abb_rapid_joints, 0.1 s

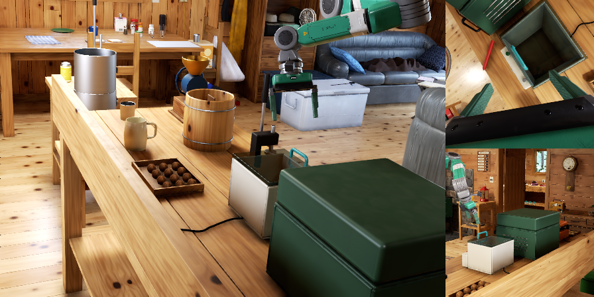R joints 32 97 111 132 117 86 -115, 58 -393 299, 34 -23 -91, -78 -61 -13, 110. Torso joints 405. Base. Camera 709 -1831 751, -49 80 -34, 83 55 8
MoveAbsJ [32.2,97.3,111.1,131.7,116.9,85.6,-114.6], vmax, fine, tool0;
g_MoveTo 110.0;
Set_torso [404.9];
Set_base [0.0,0.0,0.0];

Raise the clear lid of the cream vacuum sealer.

MoveAbsJ [36.8,98.7,114.6,130.2,119.2,87.1,-129.3], vmax, fine, tool0;
Set_torso [403.9];
Set_base [-0.1,-0.1,0.0];
